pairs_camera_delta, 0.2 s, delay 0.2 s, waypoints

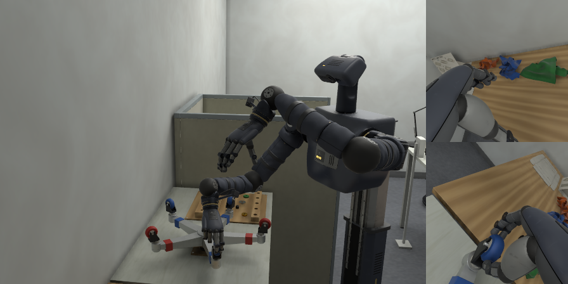R 14 386 1553, -1 97 24, 17 24 -96, 41, tips 15 18 124, 24 73 125, 6 73 124, -10 43 56, -22 42 51. L 76 66 1265, 0 97 26, 90 -11 42, 96, tips 15 12 123, 21 -106 124, 4 -106 125, -13 -107 122, -28 -104 102. Base. Camera 1672, 0 -97 -26

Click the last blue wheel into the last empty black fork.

R: position x=-1 y=+16 z=+9 rotation rx=+1.1 ry=+0.8 rz=-0.2 grip=-15 thumb thumb_x=+3 thumb_y=+31 thumb_z=-9 index index_x=-2 index_y=-15 index_z=-4 middle middle_x=-1 middle_y=-15 middle_z=-4 ring ring_x=+0 ring_y=+0 ring_z=+0 little little_x=+0 little_y=+0 little_z=+0 | L: position x=-3 y=+1 z=+0 rotation rx=+0.0 ry=+0.1 rz=-0.2 | base forward=+0 left=+0 turn_left=+0.0
